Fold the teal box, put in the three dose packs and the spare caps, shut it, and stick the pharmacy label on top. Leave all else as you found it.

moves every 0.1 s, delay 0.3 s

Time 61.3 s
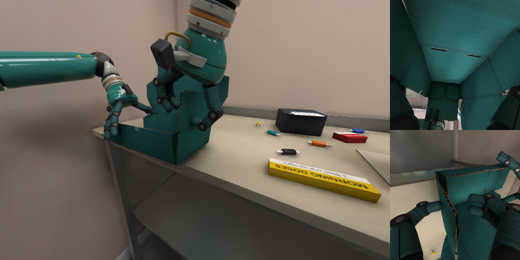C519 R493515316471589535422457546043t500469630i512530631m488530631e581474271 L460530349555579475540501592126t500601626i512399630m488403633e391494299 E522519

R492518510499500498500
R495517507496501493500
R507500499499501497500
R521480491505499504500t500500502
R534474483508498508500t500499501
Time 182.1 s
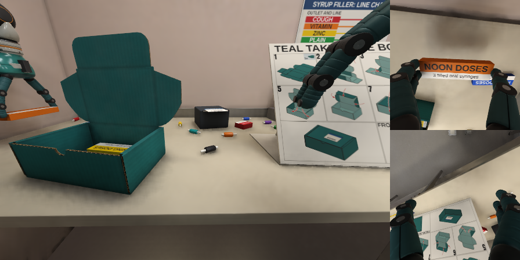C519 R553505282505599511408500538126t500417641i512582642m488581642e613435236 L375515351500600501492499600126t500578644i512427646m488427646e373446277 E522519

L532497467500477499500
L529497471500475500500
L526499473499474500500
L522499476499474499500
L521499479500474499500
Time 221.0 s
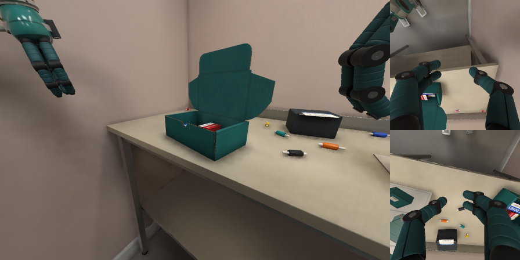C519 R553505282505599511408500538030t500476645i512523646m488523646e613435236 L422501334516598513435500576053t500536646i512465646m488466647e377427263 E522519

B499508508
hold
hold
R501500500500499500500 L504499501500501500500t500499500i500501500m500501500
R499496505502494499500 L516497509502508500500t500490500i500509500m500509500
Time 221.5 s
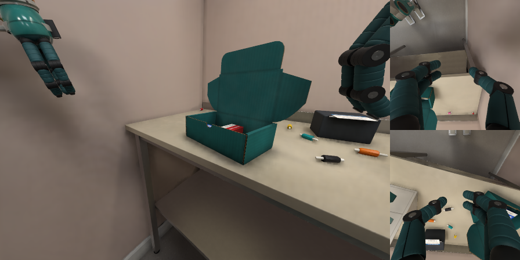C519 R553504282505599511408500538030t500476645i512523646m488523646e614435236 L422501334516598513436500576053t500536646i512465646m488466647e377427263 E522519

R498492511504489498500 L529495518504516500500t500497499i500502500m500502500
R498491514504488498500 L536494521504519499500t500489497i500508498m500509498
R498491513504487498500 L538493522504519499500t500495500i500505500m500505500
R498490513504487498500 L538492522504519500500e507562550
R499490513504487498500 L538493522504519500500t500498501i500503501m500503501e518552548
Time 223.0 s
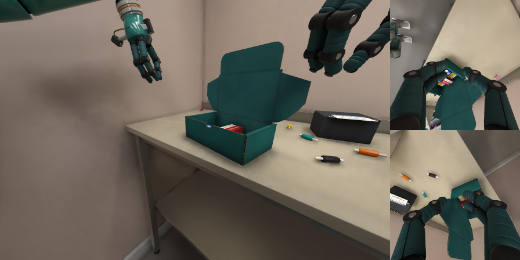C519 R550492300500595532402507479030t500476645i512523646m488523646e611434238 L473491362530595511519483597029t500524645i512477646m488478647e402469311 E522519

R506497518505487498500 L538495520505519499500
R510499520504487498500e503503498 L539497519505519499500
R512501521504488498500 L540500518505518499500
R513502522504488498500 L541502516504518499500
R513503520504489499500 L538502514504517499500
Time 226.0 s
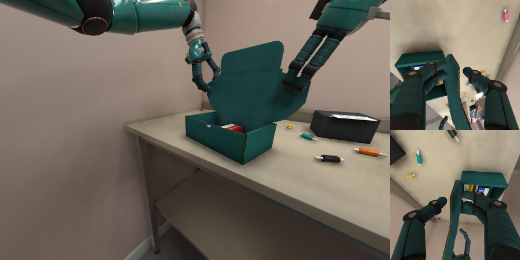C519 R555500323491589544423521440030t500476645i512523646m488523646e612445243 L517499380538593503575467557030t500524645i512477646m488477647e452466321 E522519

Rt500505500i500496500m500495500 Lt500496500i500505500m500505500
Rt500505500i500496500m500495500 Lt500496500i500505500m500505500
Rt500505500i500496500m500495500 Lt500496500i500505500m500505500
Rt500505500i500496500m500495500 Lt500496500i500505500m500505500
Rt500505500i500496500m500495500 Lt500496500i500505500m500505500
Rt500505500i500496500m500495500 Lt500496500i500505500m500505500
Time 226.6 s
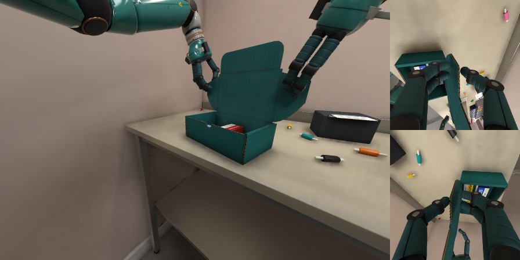C519 R555500323490589544423521440019t500482645i512518646m488517647e612444243 L517499380538593503575467557019t500519645i512483646m488483647e452466321 E522519

Rt500505500i500496500m500495500 Lt500496500i500505500m500505500
Rt500499500i500496500m500495500 Lt500496500i500505500m500505500
Rt500498500i500496500m500495500 Lt500496500i500501500m500505500
Rt500498500i500495500m500495500 Lt500496501i500499500m500505500
Ri500495500m500497500 Lt500493497i500507497m500506497
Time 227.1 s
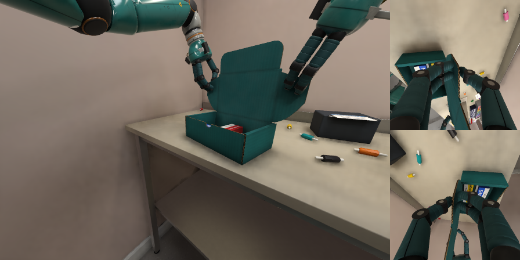C519 R555500323491589544423521440005t500489646i512513646m488510647e612444243 L517499380538593503575467557006t500513645i512490647m488490647e452466321 E522519

Ri500495500 Lt500484491i500515493m500513493
Rt500506498i500497499m500496498 Lt500478486i500520491m500518490
Rt500515493i500492495m500489494 Li500518492
Rt500523488i500486492m500483491 Lt500478487m500517491
Rt500523487i500484491m500482490
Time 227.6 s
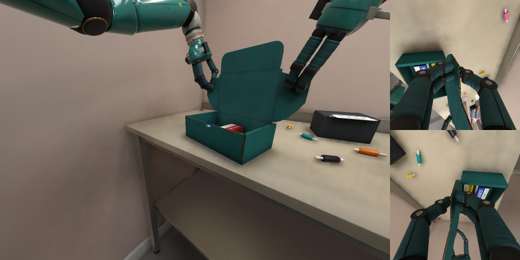C519 R555500323490589544423521440002t500487646i512507647m488505647e612445243 L517499380538593503575468557000t500509645i512493646m488494646e452466321 E522519

R499500499501504501500t500522488 L499500498499496498500
R496500497503511501500 L497501496497490496500
R493500496504516501500e494491503 L495501495495485495500
R491500497504518501500 L494500495494484494500
R492500497504518502500 L495501495494484494500
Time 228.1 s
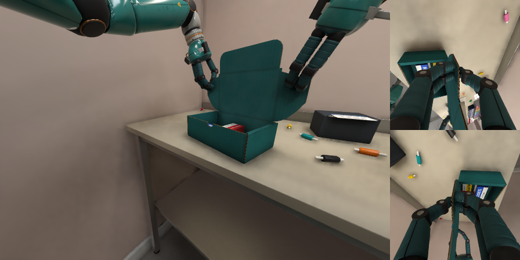C519 R555500323492589545420521444000t500490645i512506645m488504646e612444243 L516499379539592503572467561000t500509645i512494646m488494646e451467321 E522519

R492501497504518502500 L496502494494483494500
R492502497505518501500i500486493m500481490 L496501494494483494500
R492501498505518501500 L496501493494484493500i500514493m500519490
R492501499505517501500 L497501493494484493500
R491501499505517501500 L498502493495484493500
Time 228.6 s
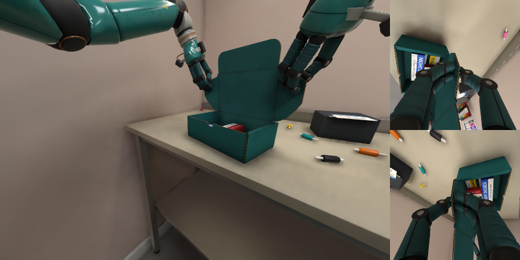C519 R552500321506585552406522475000t500490645i512505645m488505646e609441246 L514499377546588507547469583000t500509645i512495646m488493646e440472321 E522519

R491501500505518502500 L498502493495484492500
R491501500505518502500 L498501492495484492500e483515496
R491501501506517501500 L499501492495484493500
R492501501506517501500e479498515 L500502493495484493500
R492501502506517502500 L500501493496484492500i500512495
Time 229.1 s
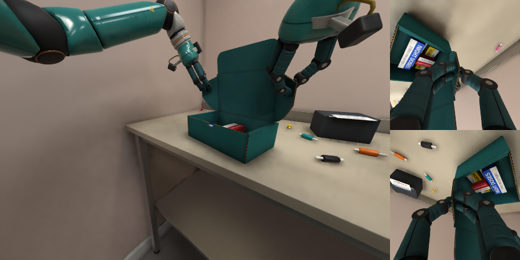C519 R548501321522580555403521509000t500490645i512505645m488505646e601441253 L512499374554583514515474595000t500509645i512496645m488493646e429478320 E522519

R492501502506518502500 L500502493496483492500
R492501502506518502500 L501502493496483492500
R493501503506517501500 L501501493496484492500
R493501503506517502500 L501501493496484493500
R493501503506517502500i500487494m500480489 L501501494496483493500
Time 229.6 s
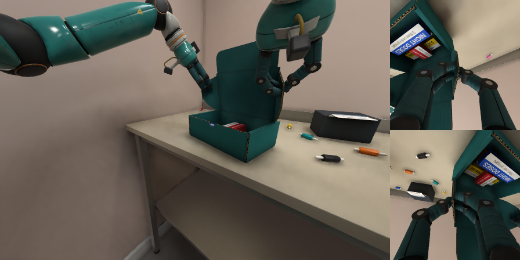C519 R544501321538575554410515542000t500490645i512505645m488505646e591441261 L511500370558577525482482597000t500509645i512496645m488493647e421484317 E522519

R494501504506517502500 L502501494496483493500m500520489
R494502504506517503500e479499508 L503501494496483493500
R494501504506517503500e478494506 L503501494496484494500
R495500505506517503500e477492505 L503500494496483494500
R495501505506516503500e479491503 L503501494496483493500
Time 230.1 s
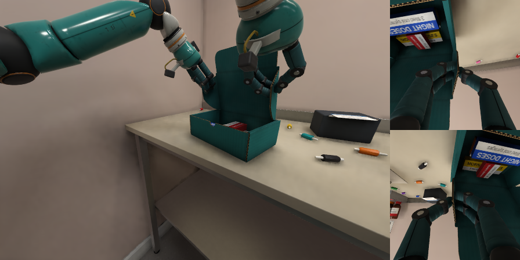C519 R541502322551571548426507567000t500490644i512505645m488505646e580443268 L512500367558573536454492589000t500509644i512496645m488493647e416488315 E522519

R495501505507516503500e480494503 L503500494496483493500
R493504501505513503500e484501504 L499504493497487495500
R489511494e486503504 L492511491
R486515491e485498502 L487515490500498499500
R486517490500500500500e486499502 L486517490
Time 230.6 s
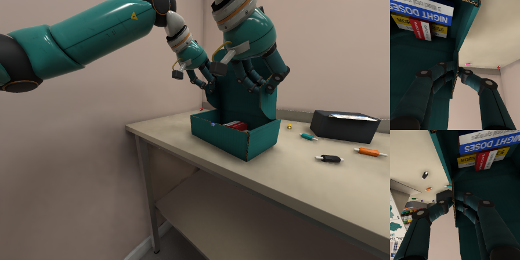C519 R539502325560569539450494587000t500491644i512505645m488505646e568440270 L513501364553570548429505570000t500509644i512496645m488493647e417491315 E522519

R488519490e488506504 L488519491
R490522492501501499500 L490522493500500499500
R494519495 L493518495
R498510498 L496509498500500500500
hold
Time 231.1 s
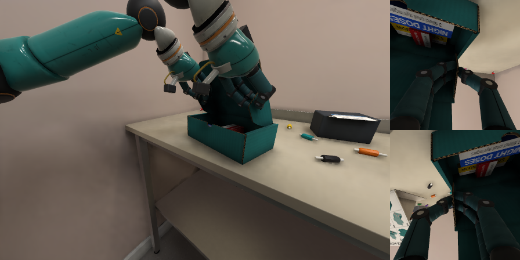C519 R532511320562569537455492589000t500490644i512505646m488505646e561441272 L507509358552569550426508566000t500509644i512495646m488494645e410496311 E522519

hold
hold
Lt500483491i500510495m500514493
R501501500 Lt500494497i500503498m500505498
Lt500501500i500499500m500499500
Lt500502500i500498500m500498500
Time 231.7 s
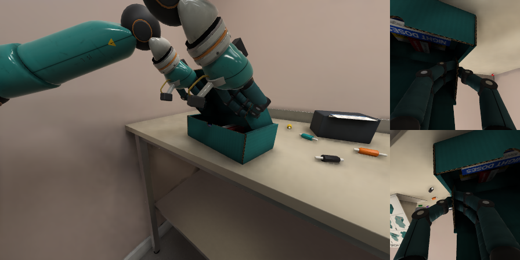C519 R530514319563568538455492589000t500490644i512505646m488504646e558444273 L506513357553568551426508567000t500509644i512495646m488494645e407498308 E522519

Lt500503500i500496500m500497500
Lt500503499i500495500m500497500
Lt500510500i500488500m500490501
Lt500511500m500490501
L501500500t500510500
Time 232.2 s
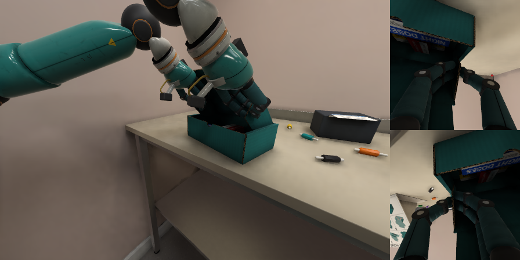C519 R530514319563568538455492589000t500490645i512505646m488504646e558444273 L506513357553568551426508566004t500513645i512493646m488491645e407498308 E522519

Lt500501500
L498500499i500498500
L489498492t500496500m500499500
L479496485500499500500
L472494487498497502500
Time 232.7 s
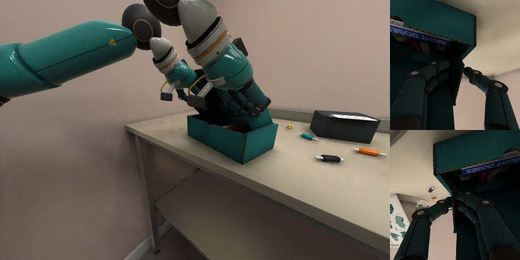C519 R530514319563568538455492589000t500490644i512505646m488504646e558444273 L506513357553568550426508566027t500525645i512481646m488481646e407498308 E522519

L470493496496495504500
L471493514492491508500
L474491531488488513500
L485480538486491515500
L497469536486498515500
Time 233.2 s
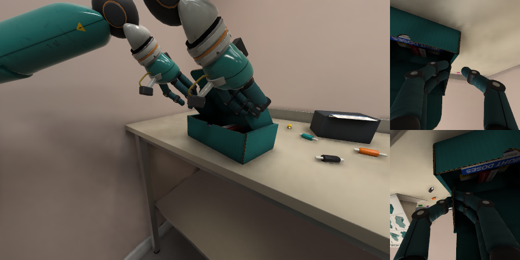C519 R530514319563568538455492589000t500490645i512505646m488504646e558444273 L493510353547573551422507562024t500521645i512480646m488480646e398494304 E522519

L507461532487504513500
L512460527488507511500e551458522
L509473516492506507500e534467512
L503490506497502503500
hold
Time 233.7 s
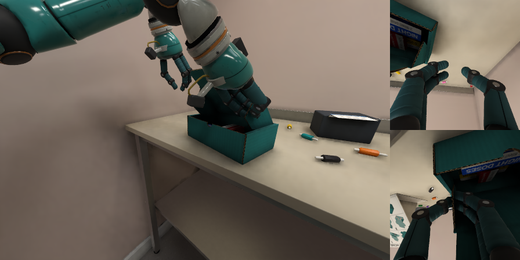C519 R530514319563568538455492589000t500490645i512505646m488504646e558444273 L488498370524591535416501555024t500521645i512480646m488480646e416479316 E522519

hold
hold
hold
L516496498497502503500t500509500i500492500m500492500
L531492496494505506500t500517500i500483500m500483500e538482506
L539489495492506507500t500523500i500476500m500476500e546474504
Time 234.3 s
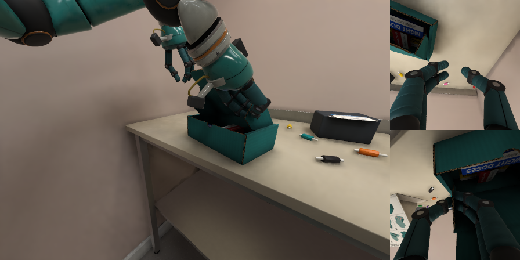C519 R530514319563568538455492589000t500490645i512505646m488504646e558444273 L490492374519594527419500559024t500521645i512480646m488480646e425471319 E522519

L537490495492505507500t500526500i500474500m500473500e546472500
L535492492493505506500t500527500i500473500m500473500e546475498
L534494488494505506500t500522500i500479500m500479500e544481495
L532498483494505505500i500483499m500484499e537485493
L529502478495504505500t500509500e528489493
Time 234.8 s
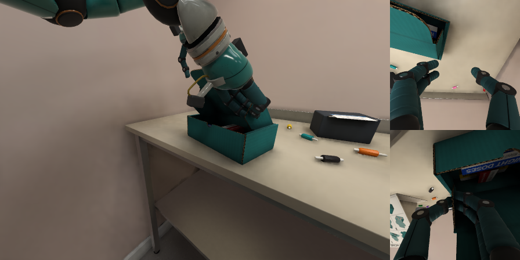C519 R530514319563568538455492589000t500490645i512505646m488504646e558444273 L503488372513598517424499565062t500540645i512461647m488461647e443461321 E522519

L525504475496503504500t500506500e519492495
L524508474496503503500e514494496
L523509473496503503500t500501500m500499500e512495495
L520512474497502503500t500499500
L511522481498502502500
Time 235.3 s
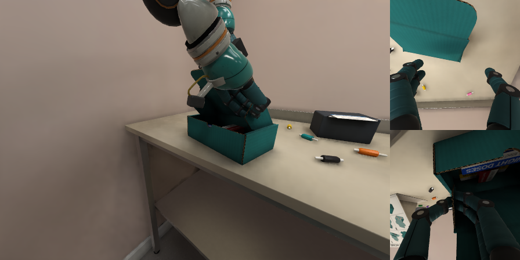C519 R530514319563568538455492589000t500490645i512505646m488504646e558444273 L519487362503600505430499571118t500568646i512433646m488433647e461453318 E522519

L502530489
L498521496
hold
hold
hold
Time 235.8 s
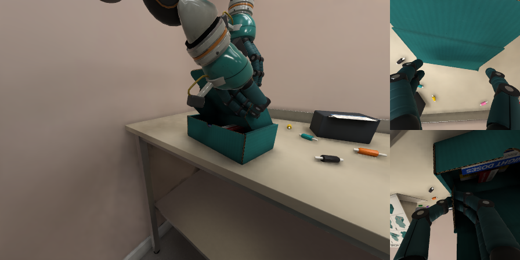C519 R530514319563568538455492589000t500490645i512505646m488504646e558444273 L528497349498600500433499574120t500569646i512432646m488432646e464456317 E522519

hold
L498507498
L497512497500501500500
L496514496500502500500
L496513496500502500500
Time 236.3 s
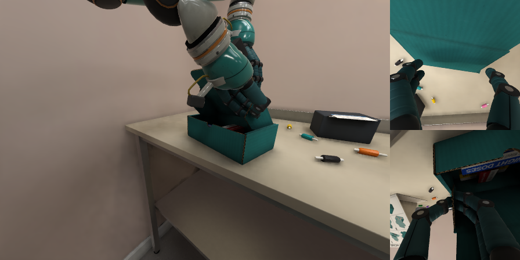C519 R530514319563568538455492589000t500490645i512505646m488504646e558444273 L528499349499600500433499574120t500569646i512432646m488432646e463457318 E522519

L497509498
L499504499499500500500
Li500501501
hold
Rt500516492i500489495m500485494
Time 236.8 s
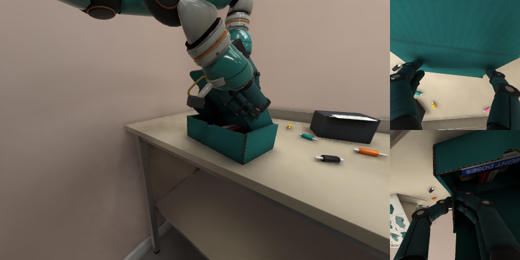C519 R530514319563568538455492589000t500490645i512505646m488504646e558444273 L526504347499600500435499576121t500569645i512432646m488432646e459460319 E522519

Rt500506497i500496498m500495498 Lt500499500
Rt500499500i500501500m500501500
Rt500498500i500502500m500502500 Lt500498500
Rt500498500i500504500m500503500
Rt500497500i500505500m500504500
Rt500490499i500512500m500512500 Lt500498501
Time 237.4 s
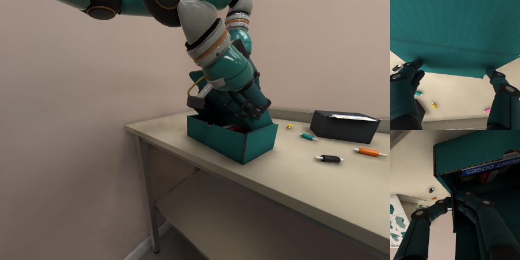C519 R530514319563568537456492589000t500488645i512505646m488506646e558444273 L526505347499600499435500576121t500570645i512432647m488432646e459460319 E522519

Rt500489500i500511501m500512501
Rt500491500i500509501
Rt500499500 Lt500498501
R498500499t500503500m500502500
R490499493t500504500 Lt500498501
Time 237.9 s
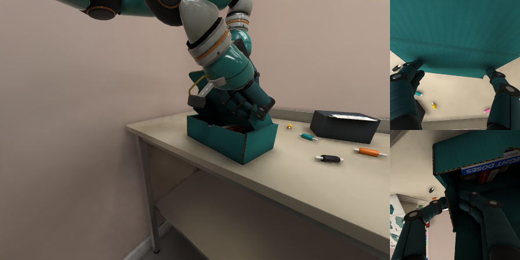C519 R531514319563568537456492589023t500477645i512517646m488517646e558444273 L526505347499600499435500576120t500569645i512432647m488432646e459460319 E522519

R482497486e485490498 Li500502500
R478496482e478484496
R481495480499501501500e484489497
R496494475496506506500e507492497
R513494471493511511500
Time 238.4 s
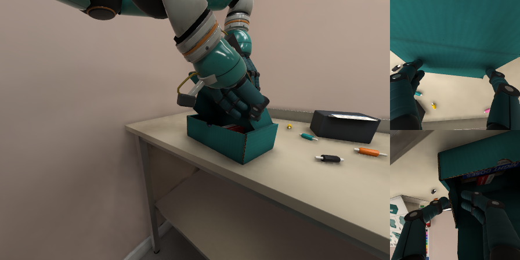C519 R525513315563568538456492589024t500479645i512520647m488520647e555442273 L526505347498600499435499576120t500569646i512432647m488432646e459460319 E522519

R523493470492513514500
R524494471492513513500 Lt500499500i500499500
R515497482494509508500
R505499494
hold
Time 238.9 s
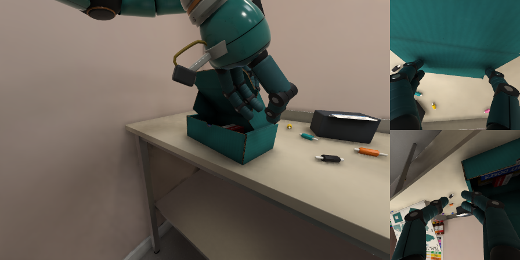C519 R527510302557579524468494595024t500479645i512520647m488520647e562437270 L526505347498600499435499576119t500568646i512433647m488432646e459460319 E522519

R500500500500500500500
Lt500500499
hold
R500500500499499500500t500504500i500496500m500496500
R497500499497493498500i500495500m500495500 L499505500t500501500
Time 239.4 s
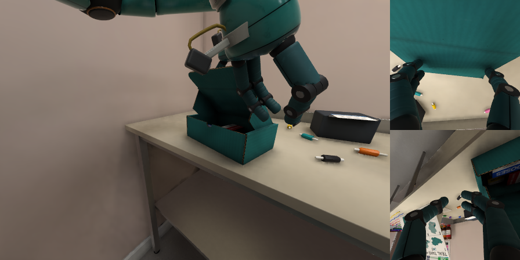C519 R531510297552584516476497597024t500479645i512520647m488520647e569437269 L526505347499600499435500576119t500568646i512432646m488432646e459460319 E522519

R495500498494486496500t500504500i500495500m500495500 L500509500
R493501497492483495500t500504500i500495500m500495500 L499512500
R493500497492483495500t500504500i500495500m500495500e491495500 L499513500
R493500497492482495500t500504500i500495500m500495500e486486497 L499513501t500500501
R493499497493482495500t500504500i500495500m500495500e487485496 L500512500i500502501
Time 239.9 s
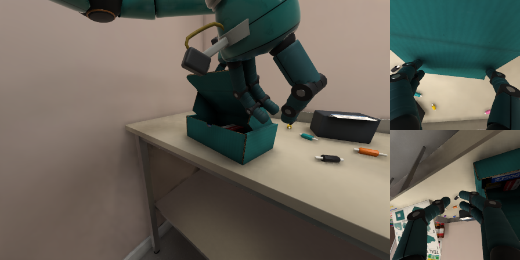C519 R530510296553583518463504593015t500483645i512515647m488515647e568437269 L526507347499600499435500576121t500569645i512431646m488432646e459461319 E522519

R493500497492482495500t500504500i500495500m500495500 L500513500t500499501
R493500498492483495500t500504500i500495500m500495500 L500513500
R494501497492483495500t500504500i500495500m500495500 L500514500
R494499497492483495500t500504500i500497500 L500513501t500498501i500503501
R494499497492482495500t500502499i500498499m500498499 L500513500t500497501
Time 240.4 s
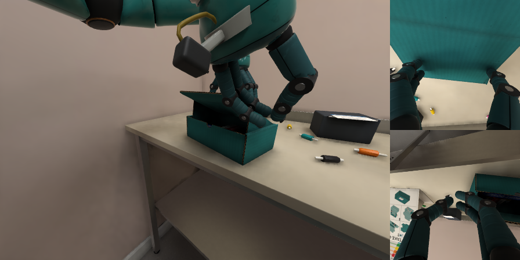C519 R526510295554581523436522574002t500489645i512508647m488508647e563433268 L526512347499600499435500576122t500570645i512431646m488432646e459464320 E522519

R493500498493482495500t500509496i500492496m500492496 L500512500
R493500498493483495500t500516491i500486493m500486493 L500509500i500504501
R494500497493484495500t500518491i500486493m500485493
R497500498495490497500t500510495i500492496m500492496
Rt500503499i500497499m500497499 Lt500497500
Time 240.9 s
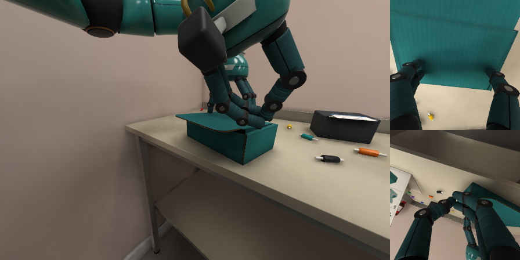C519 R522509293553580530419537545000t500495644i512502646m488502646e560433269 L526518347499600499435500576121t500570646i512431646m488432646e458467320 E522519

Rt500498500i500501500m500501500
Ri500501500m500501500 Li500504501
hold
L500502501 B500501500
L499502501 B499502498
Rt500501500i500499500 L498502502t500499500 B499503496
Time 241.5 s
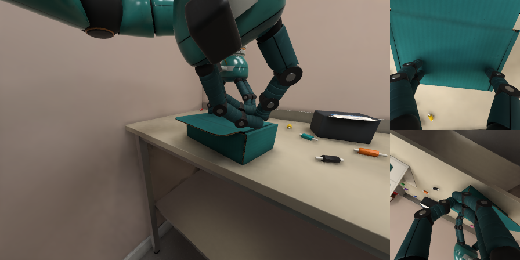C519 R521509292552579531416543533000t500494644i512503646m488503646e559433269 L526518347499600499435500576119t500568645i512432646m488432646e458467320 E522519

Rm500499500 L497502502500499500500 B499504494
L497502502500498500500 B499504493
L496502502500498500500 B498505491
L496502502500498501500t500501500 B497507490
L495502503501498501500 B497508488
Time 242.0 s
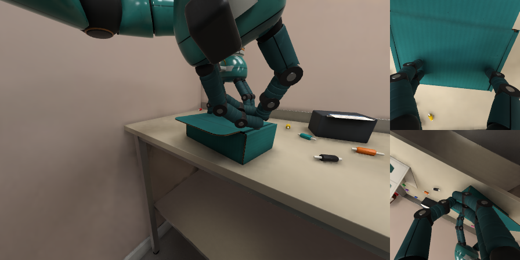C519 R521509292552579531416542533000t500494644i512503646m488503646e559433269 L526518348499600499434500575118t500568645i512432647m488432646e457467320 E522519

L494502503501497500500 B497508487
L493503503500497500500 B497509485
L493502503500497501500 B497510484
L493502503500497501500i500502501 B497511483
L492502504501496501500 B496511482
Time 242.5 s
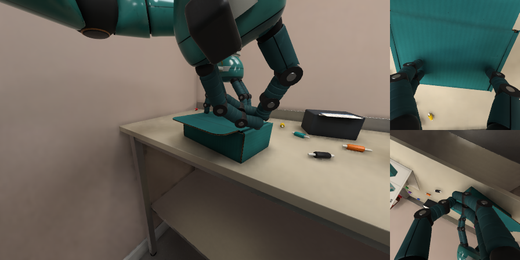C519 R521509292552579531416542533000t500494644i512503646m488503646e559433269 L523518349500600499430500572119t500569645i512433647m488432646e456467320 E522519

L492502504501496501500 B496512480
L492502504501496500500 B496513479
L491502504500496500500 B496513479
L491502504500495501500 B495513478
L491502504500495501500 B495514477
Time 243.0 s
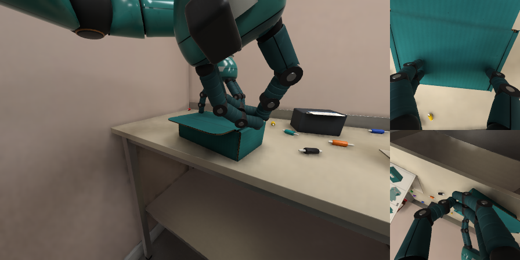C519 R521509292552579531416542533000t500494644i512503646m488503646e559433269 L520518351499600499426500567119t500569645i512433647m488432646e453467320 E522519

L490502503501495501500 B495515477
L490502503501495501500i500501500 B495515477
L490502504500495501500 B495515476
L490502503500495501500 B495515475
L490502503501495500500 B495515476
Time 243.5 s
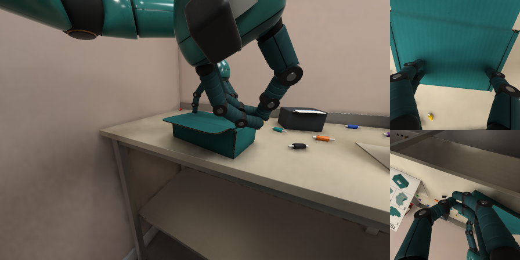C519 R521509292552579531416542533000t500494644i512503646m488503646e560433269 L515518353499600499420500560119t500569645i512433647m488432646e449468321 E522519

L490502503501495500500 B495515476
L489502503500495501500i500500501 B495515476
L490502502500495501500 B495515476
L490502502500495501500 B495514476
L490502502500496501500 B495514477
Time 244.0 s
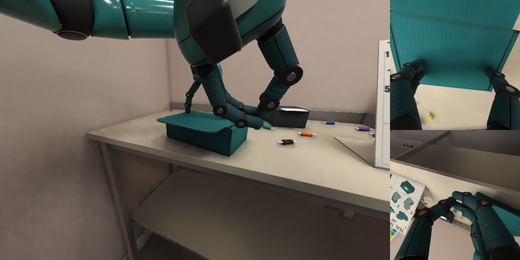C519 R521509292552579531416542533000t500494644i512503646m488503646e560433269 L510518354500600499415501552119t500569645i512433647m488432646e444468321 E522519

L491502501501496501500 B496514478
L491502501501496501500 B496514478
L491502502500496501500i500500499 B496513478
L492502501500496501500 B496512480
L492502501501496501500 B496512481
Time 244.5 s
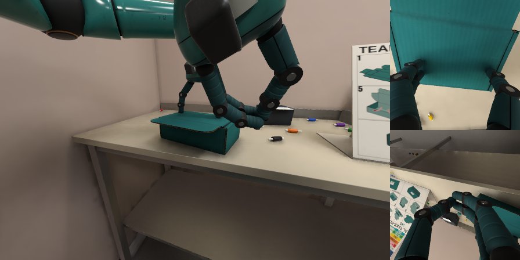C519 R521509292552580531416542533000t500494644i512503646m488503646e560433269 L505518355500600499411500545119t500569645i512433647m488432646e439468321 E522519

L492502501500496501500 B496512482
L493502501500496501500 B496511483
L493502501500496501500 B496509485
L494502500 B497508486
L495502500500498501500m500502501 B498508487
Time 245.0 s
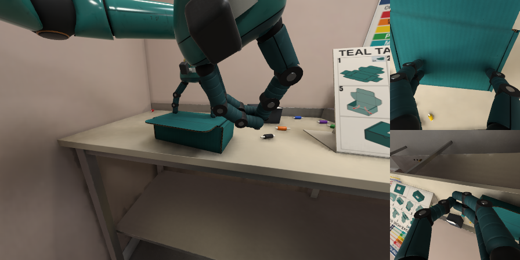C519 R521509292552579531416542533000t500494644i512503646m488503646e560433269 L501518356500600498408500538120t500569645i512432646m488431646e436468321 E522519

L495502500500498501500i500500501 B498507488
L495502500500498500500 B498506490
L497502500500498501500 B498505492
L498502500500498501500 B498505493
L498502500 B499504495
